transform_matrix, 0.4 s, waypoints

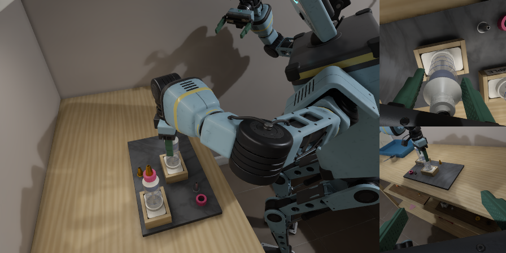R 472 -158 329, 19 88 -44, 98 -22 -1, 110. L 487 388 133, 0 0 -100, -27 96 0, 54. Camera 211 879 662, 31 -71 -63, -92 -39 -1
right matrix: 0.108 0.975 0.194 0.472 0.424 -0.222 0.878 -0.158 0.899 -0.013 -0.437 0.329; gripper: 0.110
left matrix: -0.962 -0.275 -0.005 0.487 -0.275 0.962 -0.001 0.388 0.005 0.001 -1.000 0.133; gripper: 0.054

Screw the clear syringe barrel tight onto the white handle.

right matrix: 0.107 0.976 0.191 0.472 0.425 -0.218 0.879 -0.158 0.899 -0.013 -0.438 0.329
left matrix: -0.487 -0.873 0.002 0.488 -0.873 0.487 0.002 0.391 -0.002 -0.001 -1.000 0.131
